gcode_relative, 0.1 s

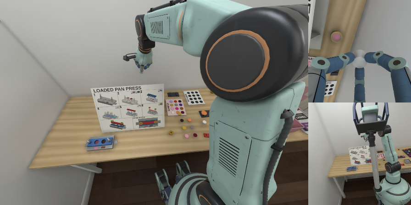R 586 75 326, 44 5 -90, 84 -39 38, 20, tips 0 -18 146, 16 9 146, -15 9 146. Base. Camera 50 185 659, 61 -21 -77, -33 -95 0

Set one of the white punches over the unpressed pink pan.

G91 G1 X-13.7 Y17.1 Z7.2 A1.0 B0.2 C-0.1 S5.1
M100 (index) -1.0 -0.5 -0.5
M100 (middle) 1.5 -1.1 -0.9
